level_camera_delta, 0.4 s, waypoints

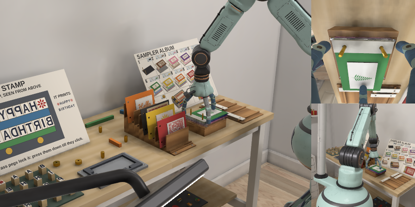R 195 754 1753, 6 100 6, -26 -5 96, 131, tips 0 -74 146, 64 37 146, -63 37 147. Base. Camera 821, 0 38 93, 100 -1 0

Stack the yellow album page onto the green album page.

R496458501494497508501t500500500i501500500m500500500 B500500500
